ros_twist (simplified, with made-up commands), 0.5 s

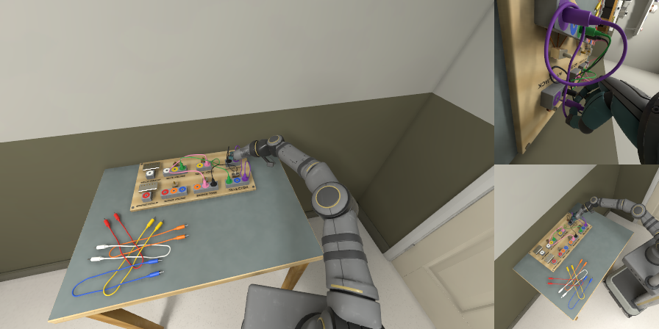R 650 318 65, 67 48 -57, -57 82 3, 2, tips 14 28 90, 16 47 92, 5 38 53. Base. Camera 20 171 654, 69 10 -71, 15 -99 0

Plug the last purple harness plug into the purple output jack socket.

twist: {linear: {x: -0.001, y: -0.001, z: -0.005}, angular: {x: 0.00, y: 0.00, z: 0.00}}
gripper: {position: 0.000}
thumb: {thumb_x: 0.000, thumb_y: 0.000, thumb_z: 0.000}
index: {index_x: 0.000, index_y: 0.000, index_z: 0.000}
middle: {middle_x: 0.000, middle_y: 0.000, middle_z: 0.000}
cmd_vel: {linear: {x: 0.000, y: 0.000}, angular: {z: 0.000}}
